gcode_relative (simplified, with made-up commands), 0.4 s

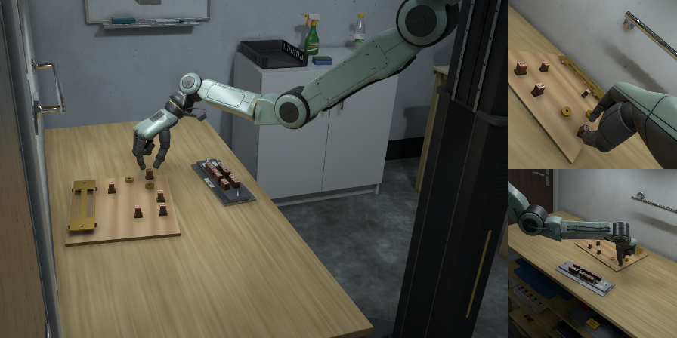R 671 -404 60, 13 3 -99, 96 25 13, 11, tips 19 35 149, 20 77 150, 8 53 89, -13 48 80. Base. Camera 795 1110 774, -26 -86 -43, -96 26 4

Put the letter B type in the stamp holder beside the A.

G91 G1 X1.3 Y-0.1 Z-14.7 A0.2 B-0.5 C-1.0 S10.6
